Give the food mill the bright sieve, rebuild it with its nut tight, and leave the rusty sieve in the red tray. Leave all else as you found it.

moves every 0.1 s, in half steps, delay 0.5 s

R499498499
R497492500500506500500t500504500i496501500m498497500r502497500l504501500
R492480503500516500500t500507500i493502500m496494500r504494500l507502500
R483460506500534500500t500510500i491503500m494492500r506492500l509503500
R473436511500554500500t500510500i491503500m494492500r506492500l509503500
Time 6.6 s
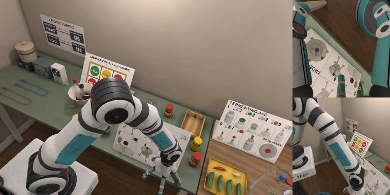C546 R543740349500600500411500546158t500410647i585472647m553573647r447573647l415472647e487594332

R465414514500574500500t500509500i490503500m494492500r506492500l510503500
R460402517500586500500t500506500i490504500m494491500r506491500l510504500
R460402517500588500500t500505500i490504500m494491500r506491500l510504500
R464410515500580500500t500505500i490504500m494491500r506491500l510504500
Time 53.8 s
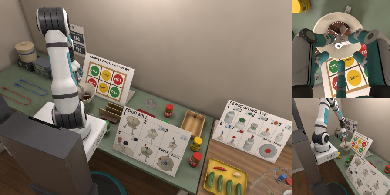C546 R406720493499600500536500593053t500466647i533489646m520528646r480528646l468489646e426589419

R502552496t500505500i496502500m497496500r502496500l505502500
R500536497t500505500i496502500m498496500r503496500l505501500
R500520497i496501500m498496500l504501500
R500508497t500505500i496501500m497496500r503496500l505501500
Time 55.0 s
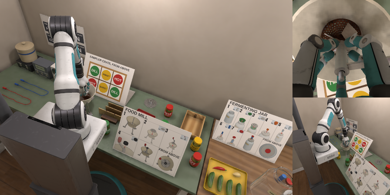C546 R412751495500600500536500593028t500479647i522493647m513518647r487518647l479493647e424604438

Rt500506497i494502497m495494496r505493496l508502496
Rt500511495i489504492m491488493r509488492l514504492
Rt500512495i486504491m490486492r511486491l517505491
Rt500509496i489503493m492489494r508488493l513504493
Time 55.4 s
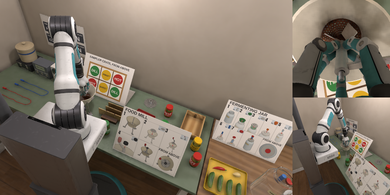C546 R412751495500600500536500593019t500484647i517495647m511515647r489515648l483495648e424604438

hold
Rt500509495m492490493r508489493
Ri489504494
hold
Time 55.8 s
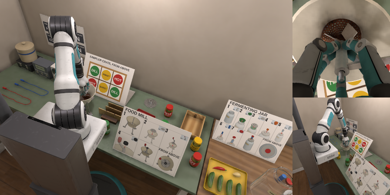C546 R412751495500600500536500593017t500485647i515495647m510514647r490514647l484495647e424604438

R502492496t500510495i488504493m491489493r508488493l514504492
R503478498
R502460499t500511494i487505492m490488492r509487491l515505491
R500440497
R500428497
R502424499i486505491m489487491r510486491l516505491
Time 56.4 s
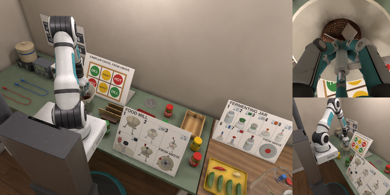C546 R412751495500600500536500593017t500485647i515495646m510514647r490514647l485495647e424604438

R502424499t500512493i484505490m488485489r510485489l517505489
R500422497
R481424505
R448430521r510485490l517505490
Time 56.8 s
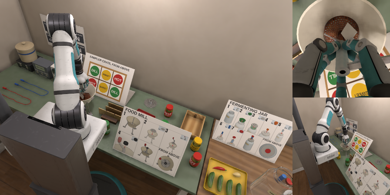C546 R412741495500600500536500593017t500485647i515495646m510514647r490514647l485496647e425600434

R418450535
R398476543
R388494546
R387498547
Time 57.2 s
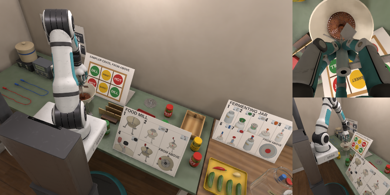C546 R412725495500600500536500593016t500485646i515495646m510514647r490514647l485496646e427592424

R390508544
R397528541504500502500
R420560531
R452592517503500500500
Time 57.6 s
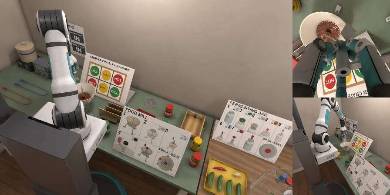C546 R393717504501600500536500593016t500485646i515495646m510514647r490514647l485496646e422593425

R481614508504500499500
R497622502506500501500
R503620498
R505618496506500501500t500512494i484506490
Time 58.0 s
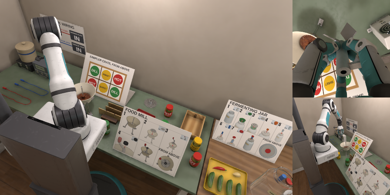C546 R370722514501600501536499593016t500485646i515495646m510514647r490514647l485496646e410605434

R505606496
R503584495506498501500
R503556498
R502536496
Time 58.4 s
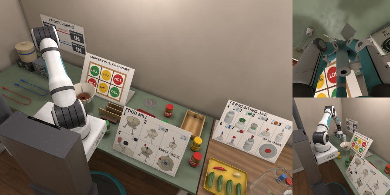C546 R365747516502600502536497593016t500485646i515495646m510514647r490514647l485496646e403620442

R503524498
R502514499
R502508499t500506497i492503496m494492495r505492496l509503496
Rt500499500i500500501m500499500r500499500l501500500
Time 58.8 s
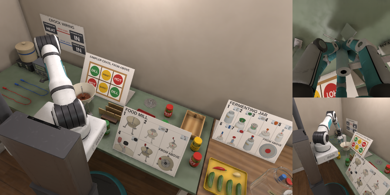C546 R365768516502600505535495593016t500485647i515495646m510514647r490514647l485496647e399633448

Ri501500500m500501500r500500499l500500499
R502500496t500499500m500501500l500500499
Ri501500499m500501499r500500499l500500499
Rt500499500r500501500l499500500
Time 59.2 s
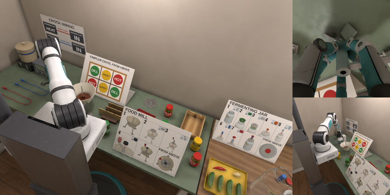C546 R365773516502600505535494593017t500485647i515495646m510514647r490514647l485496647e398638449

R500498497500498500500t500495500i505498500m503503500r497504500l495498500
Rt500491500i508497500m505507500r495507500l492497500
Rt500489499i510496500m507509499r493508499l490496500
Rt500489500i511496500m506509500r493509500l489496500
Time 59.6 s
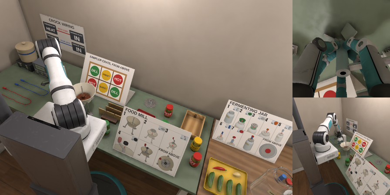C546 R365773516502600505535494593020t500483647i517495647m511516648r489515647l483495647e398638449

Rt500490500i510497500m506508500r494508500l490496500
Rm503504500r496505500
R503490498498500501500
R502478499492500503500
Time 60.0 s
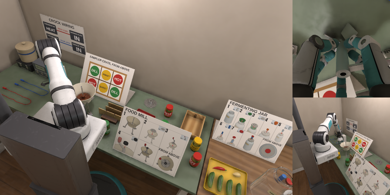C546 R365774516502600505535494594032t500477647i522493646m514520647r486520647l478493647e398638449

R502462499490500503500
R502448499
R502434499
R502420496
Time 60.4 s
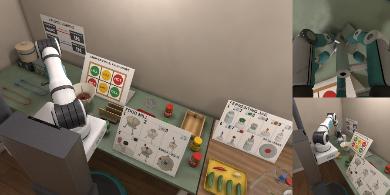C546 R365773516502600505534495594053t500466647i532490646m520528647r480528646l468489647e398638449

R502406496
R502388499
R508376497
R520376489500498500500
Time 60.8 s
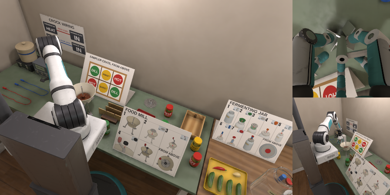C546 R365765516500600500535500594054t500465647i533489646m520528646r479528646l467489647e400635449

R544390478500492500500
R575418466499488498500
R600450456497484500500
R612478452497480500500
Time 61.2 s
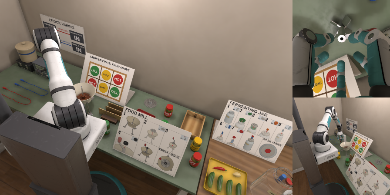C546 R365743516500600501535499594054t500465647i533489646m520528646r479528646l467489647e403621444

R617494451499480498500
R618498449499480498500
R608510452500482500500
R586532460500486500500
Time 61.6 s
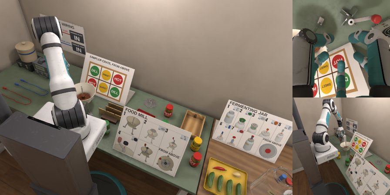C546 R377723511500600501528499596054t500465647i533489646m520528646r479528646l467489647e411605434

R557558472499490498500
R528576488
R511586494
R502588496502500499500
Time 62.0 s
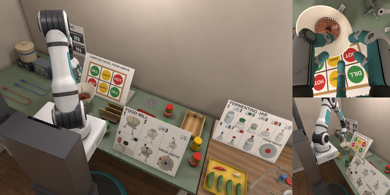C546 R402721500499600500513500599054t500465647i533489646m520528646r479528646l467489647e423594426

R502582496t500504500i498501500m498498500r502498500l503501500
R500568497i496501500m498497500r503497500l504502500
R500556497m498497500r503497500
R500544497t500504499i495501499m497496499r503496499l505502499
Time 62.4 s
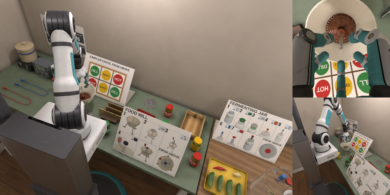C546 R412735495500600499507501600054t500465647i533489646m520528646r479528646l467489647e427595428

R503532498t500501500i499500500m500499500r500499500l501500500
R502518499m500500501r500499500
R500508497t500502501i499501501m499499501r501499501l502500501
R500502497t500505500i496501500m497496500r502497500l504501500
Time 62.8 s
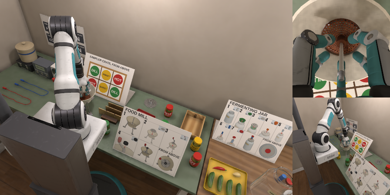C546 R412752495500600500507500600048t500469647i531490646m519526646r481527646l469490647e425604438

Rt500506500r503496500l505502500
Rt500506500i495502500m497495500r503496500l505502500
Rt500505500i496502500m497496500r503496500l505502500
Rt500506500i496502500m497496500r503496500l505502500
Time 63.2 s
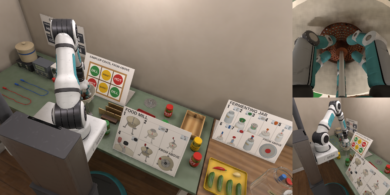C546 R412759495500600500507500600044t500470647i529490646m518525647r482524646l471491646e424609442

Rt500506500i495501500m497496500r503496500l505502500
Rt500506500i495501500m497496500r503496500l505502500
Rt500506500i495501500m497496500r503496500l506502500
Rt500501499i495502500r503496500l506502500
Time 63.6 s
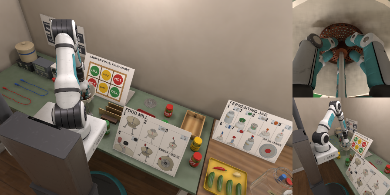C546 R412759495500600500507500600033t500477647i525492647m515520647r485521647l476492647e424610443

Ri495502500m499499499r500499500l501500499
Ri497501500r500500499
Rt500507498i496502497m496494497r504495497l507502496
Rt500510496i492503494m493490494r507491494l513504494
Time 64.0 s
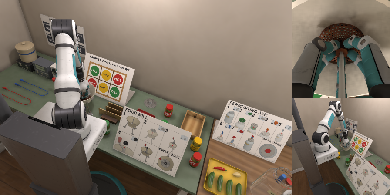C546 R412759495500600500507500600022t500483648i519494647m512516647r488516647l482494647e424610443

Rm493491495r507491495
Rm493491495r506491495l511504495
Rl510504495
hold
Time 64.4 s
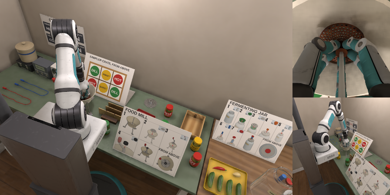C546 R412759495500600500507500600022t500483647i517494648m512516647r488516647l482494647e424609443

hold
R502484499
R502466499
R502444499
R500426497t500509496i491503496m492490494r506490495l511505494
R500416497t500510495i490503495m491489493r506489494l512505493
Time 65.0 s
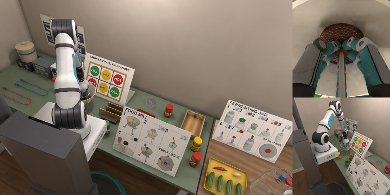C546 R412759495500600500507500600019t500485647i516495646m511515647r490516647l484495647e424610443

R502414499i489504494m490488492r507487493l514505493
R502416499t500510495
R505416496500502500500
R524416491500514500500m491488492
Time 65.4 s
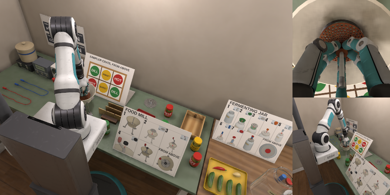C546 R412751495500600500507500600019t500485647i516495646m511515647r490515647l484495647e424605439

R552420485498528501500t500509495i491503495m492489493r506489493l512505493
R587448477498548501500t500508496i492503496m493490494r505490494l510505494
R613482469499564498500t500509496i491504495m492489494r506489494l512505493
R625498464499572498500t500510495i490504494m491489493r507488493l513506492
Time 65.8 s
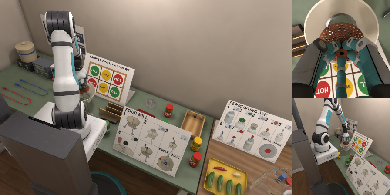C546 R412733495500600501508499600019t500485647i516495646m511515647r489515647l484495647e427595429

R625498464500572500500i489504494m490488492l514506492
R625498464500572500500r507487492
R625498464499572498500
R626498466499572498500m491488492r507487493
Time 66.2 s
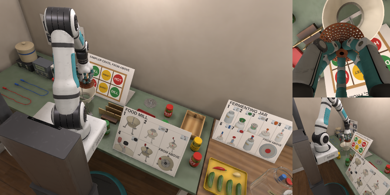C546 R426720491499600500534500594019t500485647i516495646m511515647r489515647l484495647e433587418

R626498466500572497500
R627500463500572497500
R625500464499572498500
R626500466499572498500
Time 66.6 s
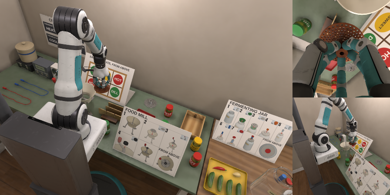C546 R453720483499600500578501563019t500485647i516495646m511515647r489515647l484495647e442585413

R626502466500572497500
R623514466500570497500
R618534468499568498500
R598564473499556498500
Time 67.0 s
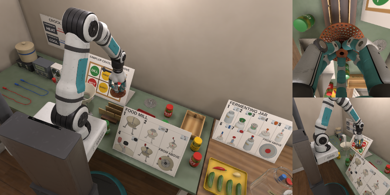C546 R479720476499600500599501513019t500485647i516495646m511515647r490515647l484495647e452584410

R575592479500542497500
R544614488500526497500
R519622495502512499500
R504620499
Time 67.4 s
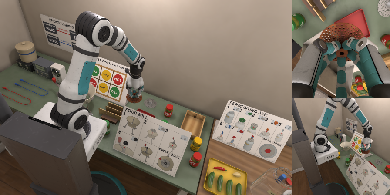C546 R506722468499600500592501461019t500485647i516495646m511515647r490515647l484495647e462587409

R499610498500500497500
R499584498
R499556498
R499530498
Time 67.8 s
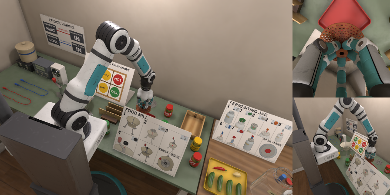C546 R520743464499600500578500437019t500485647i516495646m511515647r490515647l484495647e477597417

R496514498i490505494r507487492l513506492
R497504500
hold
hold
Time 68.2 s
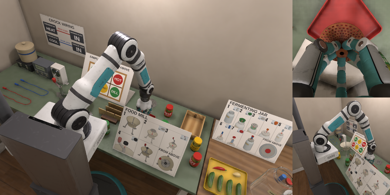C546 R520764464500600500577500436019t500485647i516495646m511515647r490515647l484495647e486612427

hold
hold
hold
R497498500
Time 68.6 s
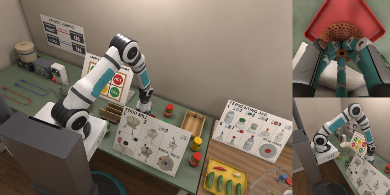C546 R520768464500600500577500437019t500485647i516495646m511515647r490515647l484495647e488615429

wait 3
R501508504
R502520509
R503530510
R501534507
R500534503
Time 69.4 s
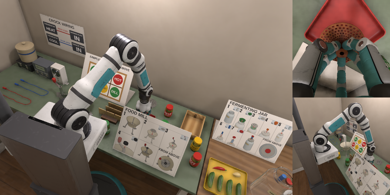C546 R520768464500600500577500437019t500485647i516495646m511515647r490515647l484495647e488615429

R499530498
R500522497
R502512499t500507497i492504496m492491495r505489495l510505495
R499506498t500502499i497501499m497497498r502496498l503502498
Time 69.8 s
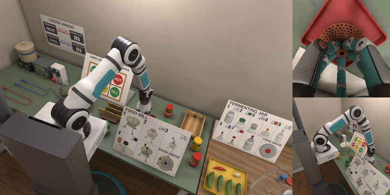C546 R520773466500600500577500437019t500485647i516495646m511515647r490515647l484495647e489619431

R499500498t500499500i501500500m501500500r500501500l499500500
hold
Rt500499500m500500499r499500500
Ri501500500m500501500r499500500l499500500
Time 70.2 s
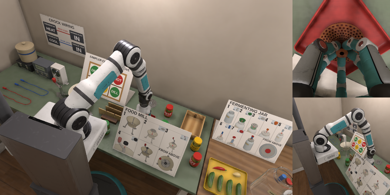C546 R520779467500600500577500437019t500485647i516495646m511515647r490515647l484495647e491624433

Rt500497499i503499499m501502499r498502499l497499499
Rt500492499i507498499m504505499r496505499l493497499
R499496498t500490499i509497500m505507499r494507499l492497499
R499484498t500489500i511496501m506508500r493508500l490496500
R500468500500498500500t500490500i511496501m506509500r493509500l490497500
R502442506500490500500t500490500i512496500m506509500r493509500l489496500
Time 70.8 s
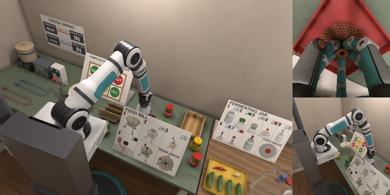C546 R520780467500600500577500437023t500483648i518494647m513517648r488517648l482495648e491625434

R508424519500478500500t500490500i511496500m506509500r494509500l490497500
R517432548500444500500i507498500m504505500r496506500
R527456573500412500500i503499500m502502500r499502500
R533480589498398501500l498499500
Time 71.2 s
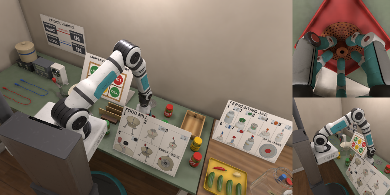C546 R520777467500600500577500437043t500471647i528491646m518524647r482524646l473491646e491624433

R532494592498396501500i499500500
R533498589500396500500
R531498588503396500500
R530498583503398500500
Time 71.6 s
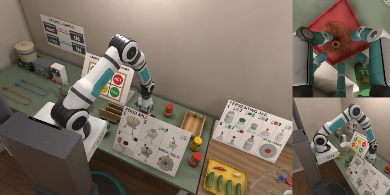C546 R523764474501600500593500463065t500460647i539487647m524533647r476533646l463488646e487616431

R528500577502408499500
R522508559502430499500
R513518538500454500500
R505518516500476500500
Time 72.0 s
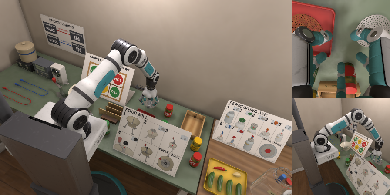C546 R531763494500600499592500539065t500460647i539487646m524533647r476533646l462487647e487625437

R502512503502492499500
R502506499
hold
R499498498
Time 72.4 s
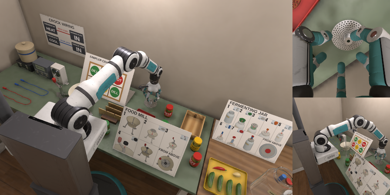C546 R537764509500600500553501585065t500460647i538487646m524533647r476533646l462487647e488638443

hold
R499498498t500502500i499501500m499499500r501499500l501501500
R501508504t500505500i495502500m497496500r503496500l505502500
R500518510t500505500i492503500m495493500r505493500l508503500
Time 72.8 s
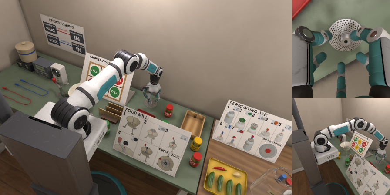C546 R537767510500600500547500588065t500460647i538487646m524533647r476533646l462487647e489643444

R500534513t500505500i496501500m497496500r504495500l505501500
R501544514t500505500i495501500m497496500r503496500l505501500
R500546510t500501500i499500500m499499500r500499500l501500500
R500538503t500504498i494502498m496495498r503495498l506502498
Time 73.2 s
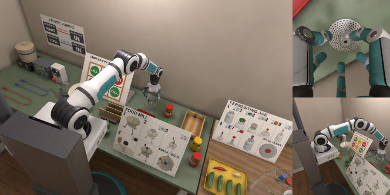C546 R537767511500600500547500588064t500461647i538488646m524532647r477533646l462488647e489643444

R499524498t500502500i499501500m499499500r500499500l501501500
R499512498t500501500m499499500r501499500l501501500
R499504498t500503499i496501499m497496499r503497499l504501499
Rt500501500i500500501m500500501r500500501l500500501
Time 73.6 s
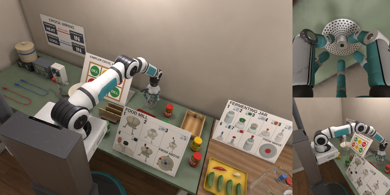C546 R538775514500600500547500588050t500467647i532490647m520527647r481527646l469490647e489652446

Rt500501500i498500500m499499500r501499500l501500500
Rt500504499i495502498m497496498r503496498l505502498
Rt500501500i498501500m499498500r501498500l502501500
Rt500503501i497501501m498497501r502498501l503501501
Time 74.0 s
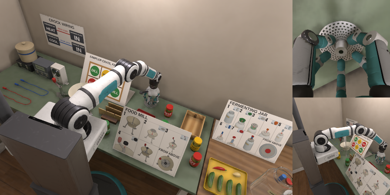C546 R538780514500600500547500588046t500469646i530491646m518525646r482525646l471491646e490658446

Rt500502501r501499501
Rt500503501i496501501m498497501r502497501l504501501
Rt500505500i495502500m497496500r502496500l505501500
Rt500505500i494502500m497495500r502496500l505502500
Rt500505500i494502500m496495500r503496500l506502500
